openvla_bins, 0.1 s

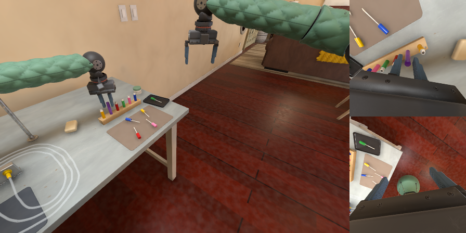R 115 -256 660, 0 79 62, 100 -5 6, 110. L -339 -62 732, 1 79 62, -97 14 -17, 28. Camera 492, 0 -79 -62

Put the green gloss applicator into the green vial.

128 128 128 128 128 128 255 128 128 128 128 96 103 65
